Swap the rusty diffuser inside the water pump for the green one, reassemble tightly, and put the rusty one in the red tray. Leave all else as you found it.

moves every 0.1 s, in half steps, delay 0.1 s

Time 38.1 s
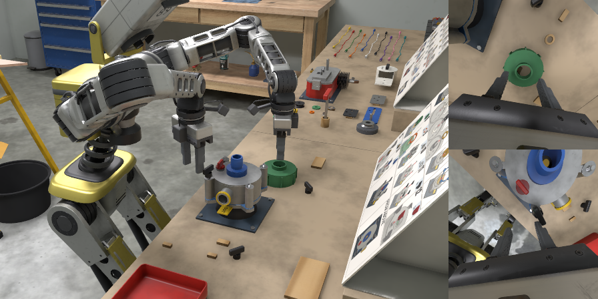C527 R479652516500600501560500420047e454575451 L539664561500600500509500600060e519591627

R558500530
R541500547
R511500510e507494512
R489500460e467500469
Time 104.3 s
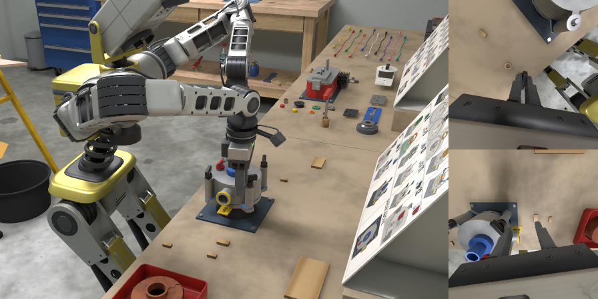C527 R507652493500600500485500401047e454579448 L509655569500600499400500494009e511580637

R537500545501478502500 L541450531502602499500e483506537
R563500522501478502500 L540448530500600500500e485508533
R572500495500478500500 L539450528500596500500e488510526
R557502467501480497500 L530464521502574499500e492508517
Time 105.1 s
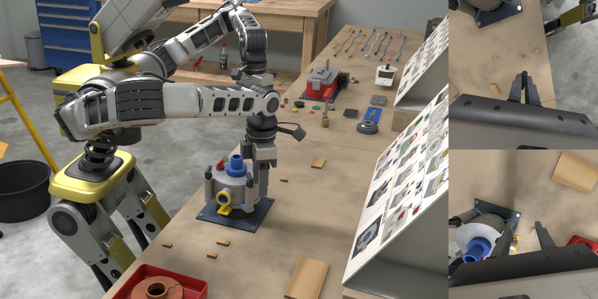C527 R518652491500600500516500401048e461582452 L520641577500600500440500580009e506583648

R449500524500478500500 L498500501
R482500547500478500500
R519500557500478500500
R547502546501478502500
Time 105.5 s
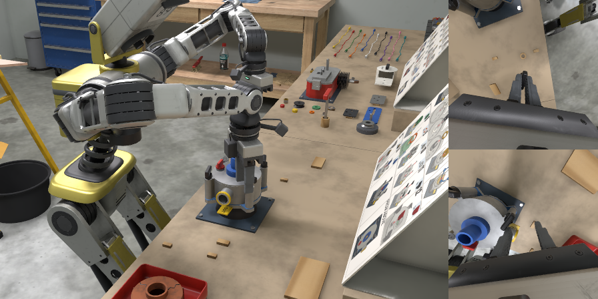C527 R510652496501600500532499405047e456581449 L520641577500600500440500580009e506583648

R569500523501480502500
R563502491500480500500
R537502461499480498500
R502500447501480497500e478504476
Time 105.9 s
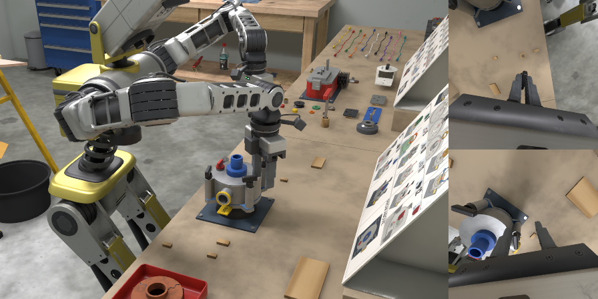C527 R522652499500600500547500412048e466584456 L520641577500600500440500580009e506583648

R470500448500480500500
R449500471500478500500
R443500503500478500500
R464500537500478500500
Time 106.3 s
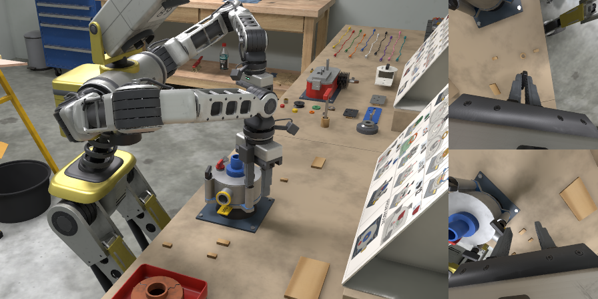C527 R516652491501600500560500420047e459584450 L520641577500600500440500580009e506583648

R495502560498478501500
R527502563501478502500
R556502548501480502500
R562500516500480500500
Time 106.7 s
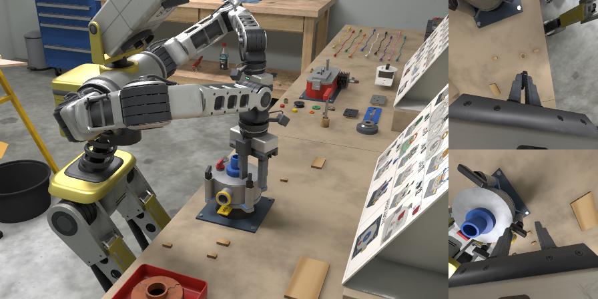C527 R517653502500600500572500430048e463584453 L520641577501600500440500580009e506583648

R550500478500480500500
R522500451502480499500e490506485
R489500441501480497500
R462500453499478498500
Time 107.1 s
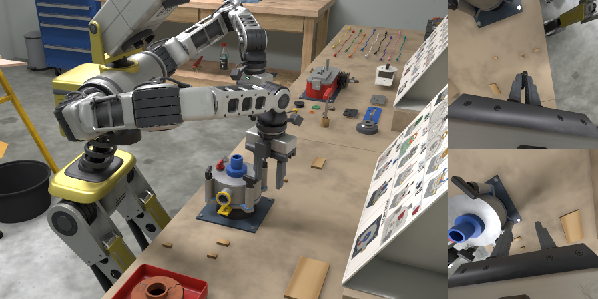C527 R524653497500600501581501442048e468586456 L520641577500600500440500580009e506583648

R445502480500478500500
R453502520500478500500
R473500552498478501500
R503500566498484501500
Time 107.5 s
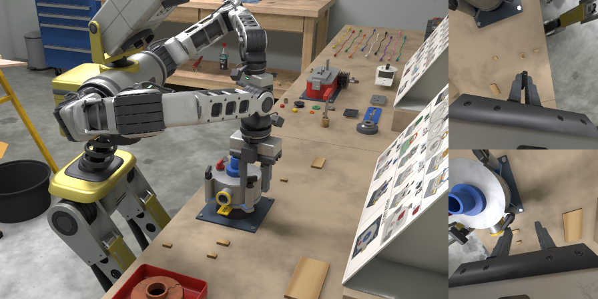C527 R516653496501600500590499455047e460586449 L520641577500600500440500580009e506583648

R535500563501492502500
R527500535
R481500493
R455500474
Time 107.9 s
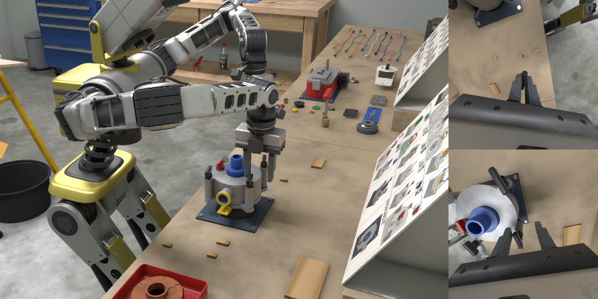C527 R519653506500600500592500461048e468586457 L520641577500600500440500580009e506583648

R471498483
R493500497
hold
hold
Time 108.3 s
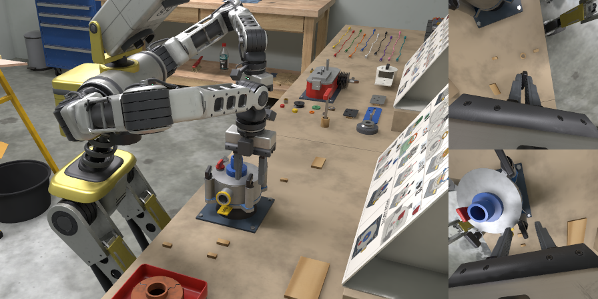C527 R514653503500600500592500461048e463586452 L520641577500600500440500580009e506583648

R499500498500500500460
R499500498500500500460
R501500497500500500460
R502500499500500500488
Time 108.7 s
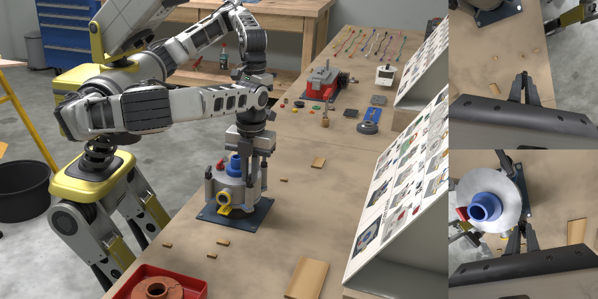C527 R514653503500600500592500461009e463586452 L520641577500600500440500580009e506583648

hold
hold
R502500499500522500500e498490504
R501500497500558500500
R502500499500584500500
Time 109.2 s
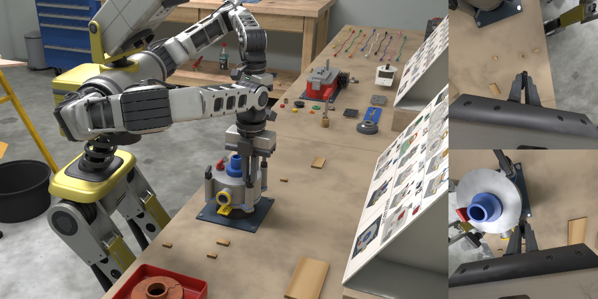C527 R514653503500600500590500455009e463585452 L520641577500600500440500580009e506583648

R502500499500594500500
R502500499500596500500e499480510
R502500499500598500500
R502500499500598500500
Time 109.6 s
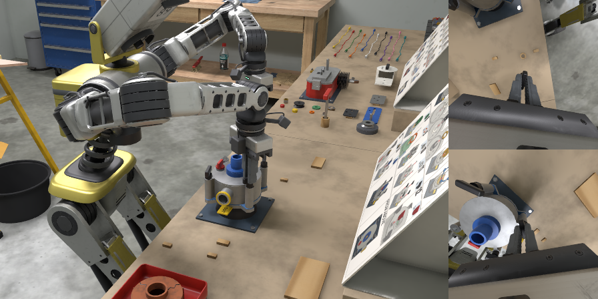C527 R514653503500600500545500411009e463582454 L520641577501600500440500580009e506583648

R502500499500598500500
R501500497500578500500
R501500497500542500500
hold
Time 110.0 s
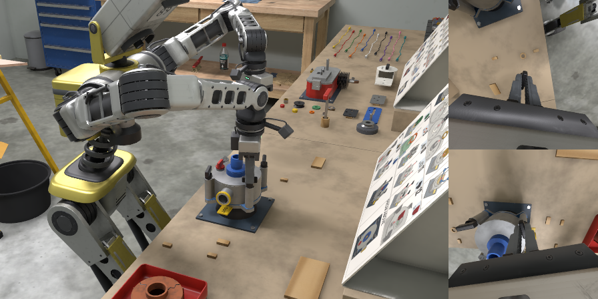C527 R514653503501600500484500401009e462579455 L520641577500600500440500580009e506583648

hold
R502500499500508500527
hold
hold
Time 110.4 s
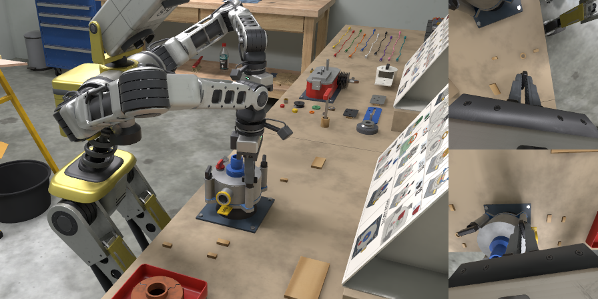C527 R514653502501600500479500402014e462579455 L520641577500600500440500580009e506583648

hold
R498496501 L497500495
R497470499e490482504 L483500468
R492446491500500500514e478474499 L466502438
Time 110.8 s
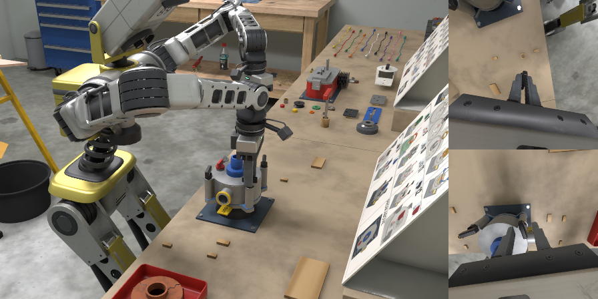C527 R514653502501600500477500403036e462578455 L520641577500600500440500580009e507583648

R472444466 L452504412
R448458438 L444504398
R430476418 L441504393e521470390
R422490409 L442506395498500501500e510472388
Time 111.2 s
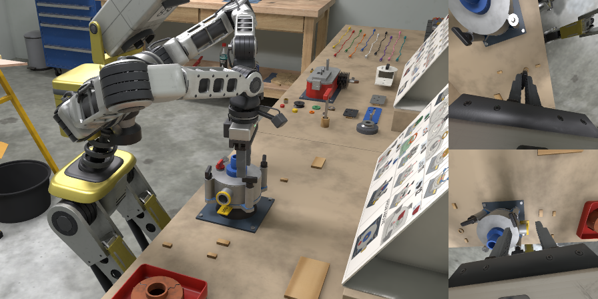C527 R508642496501600500477500403050e453575450 L511641560501600500440500580009e512578632

R420498406 L449514407
R421500408 L459522427
R431500420 L476530458
R445500438e429536476 L492534484
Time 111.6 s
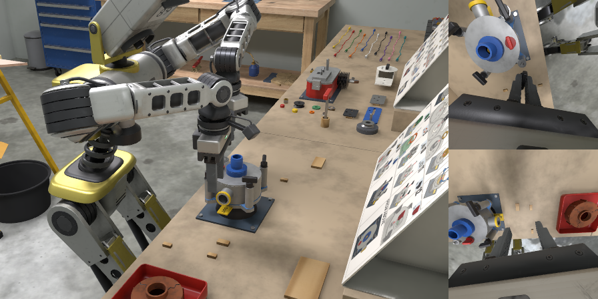C527 R491641476501600501477501403050e430582437 L500644541500600500440500580009e514574610

R469500465 L501534497
R490500487 L500528500
L501518502
hold
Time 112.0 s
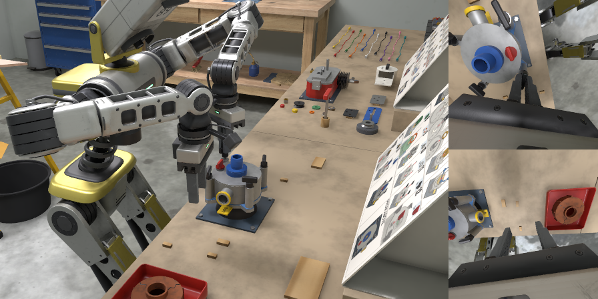C527 R484641468501600501477501403050e420587433 L499651538500600500440500580009e515577606

hold
L500502500500540500500
L500502500500578500500e508518502
L500502500500594500500
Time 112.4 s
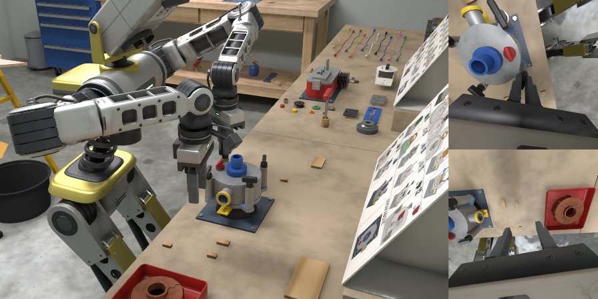C527 R484641468501600500477500403050e420587433 L499652539500600500449500586009e516578606

L502502499500596500500
L502502499500596500500e510522501
L502502499500590500500
L502498499500558500500
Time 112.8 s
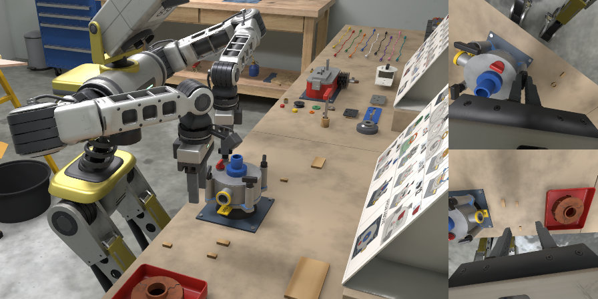C527 R484641468501600500477500403050e420587433 L499652539500600500515500599009e518583607

L502494499
L501494497500504500500
hold
hold
L501494497500502500539
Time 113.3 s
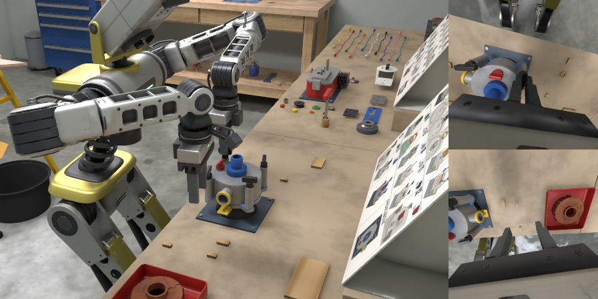C527 R484641468500600500477500403050e420587433 L499652539500600500539500592009e519584607

hold
L500494500
hold
L492500517500494500500
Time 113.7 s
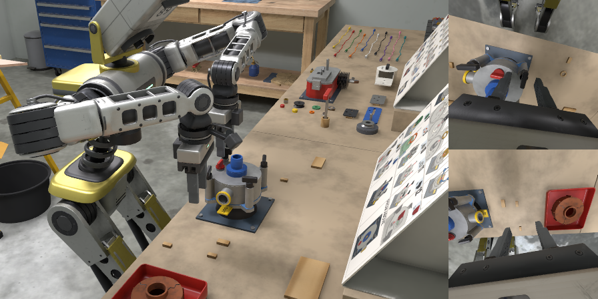C527 R484641468501600500477500403050e420587433 L499651538500600500540500592048e519584607

L473504543500486500500
L478504559500480500500
L503502557500480500500e494494558
L536502539501480502500e495500548
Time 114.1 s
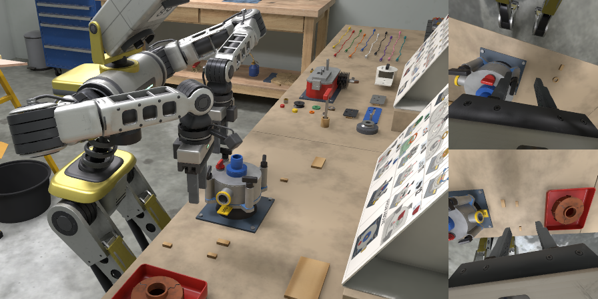C527 R484641468501600500477500403050e420587433 L495651546500600500532500595049e518583613

R500500500 L558502513501478502500
L558502483500478500500
L537500458502478499500
L499500449502478499500
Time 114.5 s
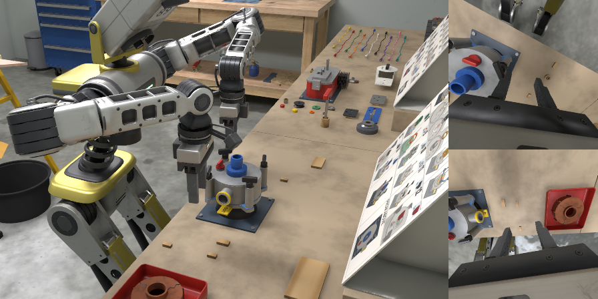C527 R484641468501600500477500403050e420587433 L505652549499600500517500599048e518584619

L462500453499478498500
L438500475497478499500
L429500507498480501500e490476487
L444500535500480500500
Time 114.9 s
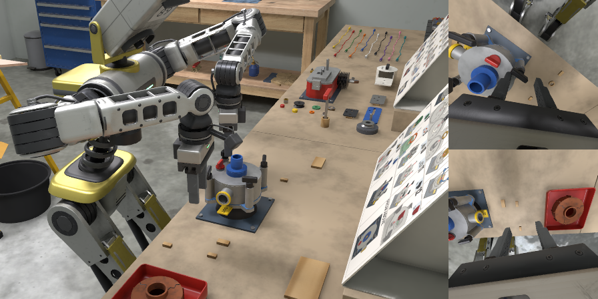C527 R484641468500600500477500403050e420587433 L499652541500600500501500600048e518582609

L478500551500480500500
L518502548500478500500
L550502535501478502500
L560500505501480502500
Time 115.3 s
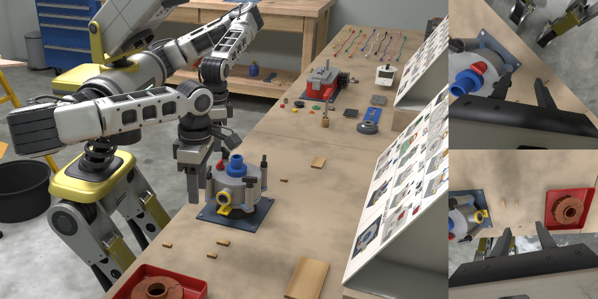C527 R484641468501600500477500403050e420587433 L494652549500600500485501599048e516579616

L552500474500478500500
L520500452500478500500
L481500443500478500500
L449500456500480500500e491480440
